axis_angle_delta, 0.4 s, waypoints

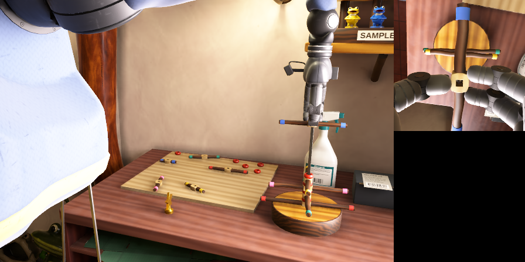R 650 -463 283, -3 1 -100, 99 16 -3, 17, tips 0 -21 158, 15 18 160, -15 18 160. Base. Camera -331 -591 524, 87 42 -27, 43 -90 0

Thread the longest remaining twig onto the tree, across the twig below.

position: -0.1 -0.1 -0.5; rotation: 0.91 -0.41 -0.12 0.1; gripper: 0.2; thumb: 0.0 0.3 -0.1; index: 0.0 -0.1 -0.1; middle: 0.0 -0.2 -0.1
base: 0.0 0.0 0.0
